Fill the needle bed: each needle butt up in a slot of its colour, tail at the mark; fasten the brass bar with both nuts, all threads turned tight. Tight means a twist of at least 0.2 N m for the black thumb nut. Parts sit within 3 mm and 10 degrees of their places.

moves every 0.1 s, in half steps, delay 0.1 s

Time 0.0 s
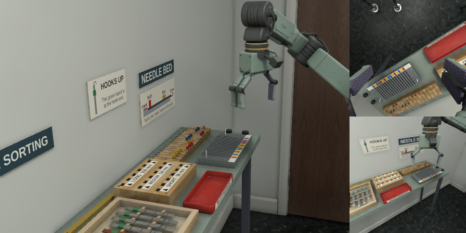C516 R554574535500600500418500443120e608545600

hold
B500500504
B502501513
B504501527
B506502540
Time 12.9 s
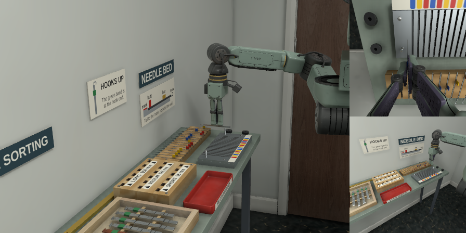C516 R540610614499600501461501408001e630566623

R531526478
R513528490
R503520497
R500510500
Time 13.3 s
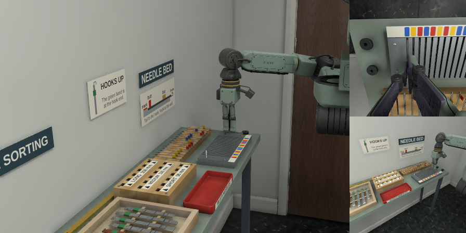C516 R546615609500600500461500408001e634568623

hold
hold
R499506501
R500514503
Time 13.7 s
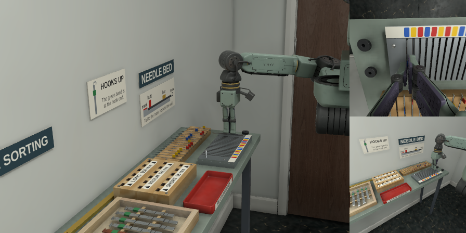C516 R546616609500600500461500408001e634569623

R501518501
R500516500
hold
R500502500
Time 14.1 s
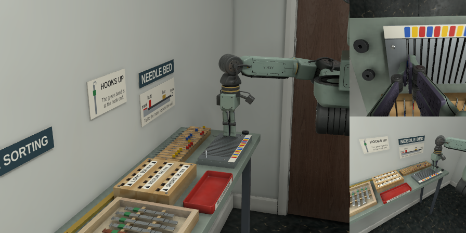C516 R546619610500600500461500408001e634570623

hold
hold
R500500500500500500510
R500500500500500500503
R500488500
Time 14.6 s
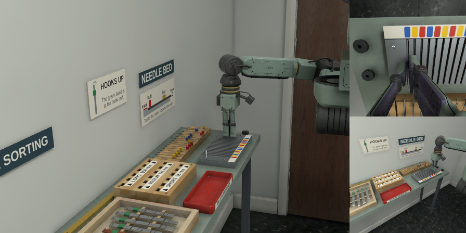C516 R546619610500600500461500408008e634570623

R500468500
R493458507
R481464521
R461478541499498499500
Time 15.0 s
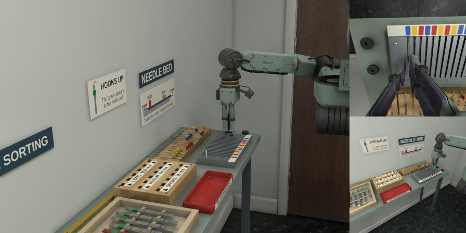C516 R544612612500600500461500408008e632567623

R444492557499496499500
R431500570500496500500
R430500574501496501500
R441502563501496501500
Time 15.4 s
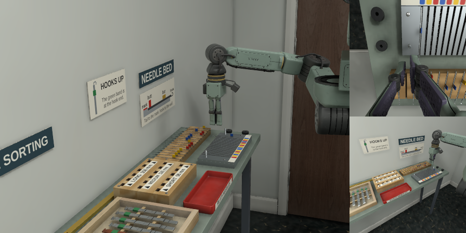C516 R531611625500600499464499407008e620567625

R457504545
R474514528
R489526511
R497532503
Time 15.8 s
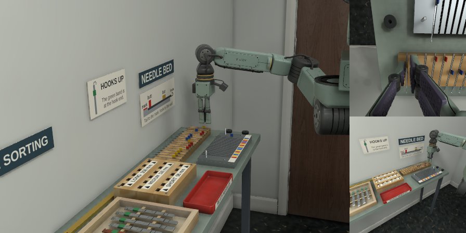C516 R525614632500600499465499406008e614569626

R500530500
R501520501
hold
hold
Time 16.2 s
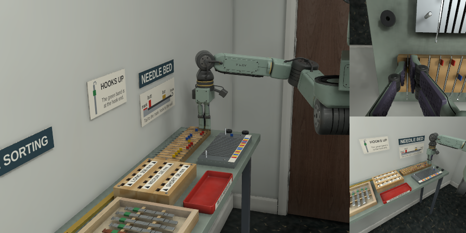C516 R525618632500600500465500406008e614571626

hold
R500500500500498500492
hold
hold
hold
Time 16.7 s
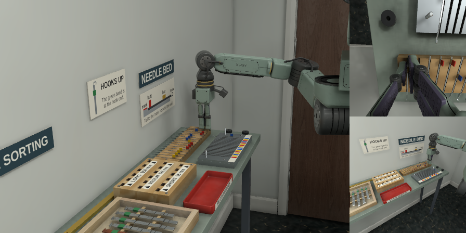C516 R525618632500600500466500406002e614571626

R500488500
R500468500
R506458492
R519464479
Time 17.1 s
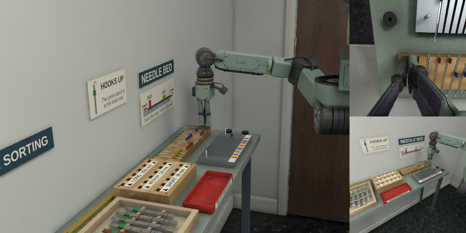C516 R525613631500600500466500406001e614568626

R537478461
R554490444
R567498431
R571500427
